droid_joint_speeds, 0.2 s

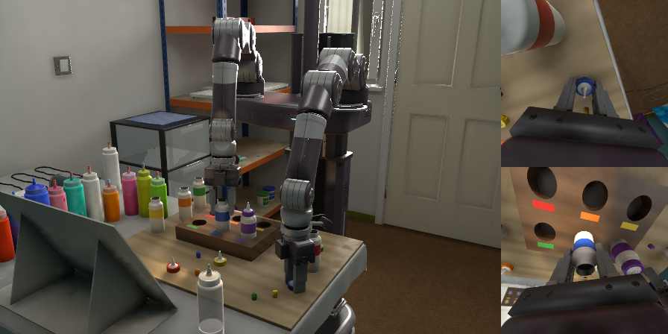R joints -26 52 22 89 -1 9 1, 448 1 109, 12 6 -99, -44 90 0, 41. L joints 12 80 14 53 0 34 -45, 542 288 23, -1 0 -100, 55 83 0, 32. Torso joints 806. Base. Camera 1358 728 597, -78 -54 -30, -57 82 -1

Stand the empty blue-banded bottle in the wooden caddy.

[0.00, 0.16, 0.02, -0.12, -0.01, -0.06, 0.02, 0.68, 0.00, 0.00, 0.00, 0.00, 0.00, 0.00, 0.00, 0.77, 0.000, 0.000, 0.000, 0.00]
